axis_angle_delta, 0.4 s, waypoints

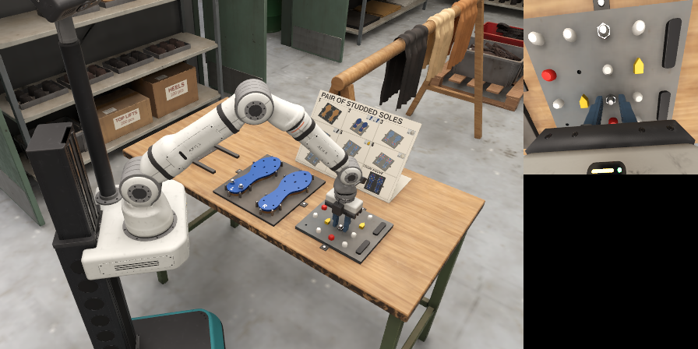R 668 -42 18, 1 0 -100, 64 -76 1, 28. Base. Camera 228 -1059 1022, 14 79 -59, 99 -17 0

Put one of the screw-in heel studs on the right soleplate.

position: 0.0 0.0 -0.3; rotation: -0.28 -0.70 -0.66 0.4; gripper: 0.0
